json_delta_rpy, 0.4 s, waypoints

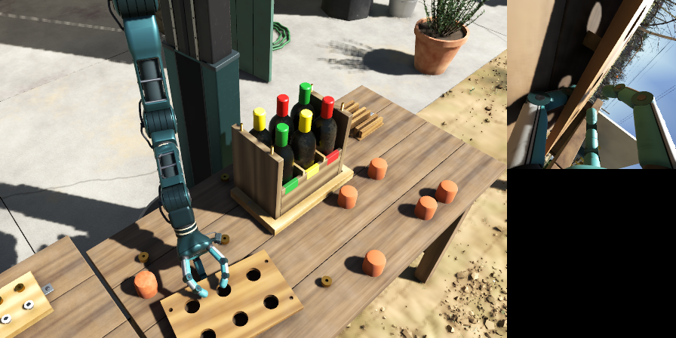R 356 470 48, 35 87 -36, 13 34 93, 41, tips 0 -29 153, 25 14 152, -24 14 152. Base. Camera 710 895 1037, -54 -44 -72, -63 77 0

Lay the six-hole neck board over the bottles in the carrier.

{"arm": {"position": {"x": -1.8, "y": -3.5, "z": 8.7}, "rotation": {"roll": 11.1, "pitch": -4.4, "yaw": -0.3}, "grip": 0.27, "thumb": {"thumb_x": 0.0, "thumb_y": 0.5, "thumb_z": -0.9}, "index": {"index_x": -0.3, "index_y": 0.4, "index_z": 0.0}, "middle": {"middle_x": -0.3, "middle_y": -0.4, "middle_z": -0.1}}}
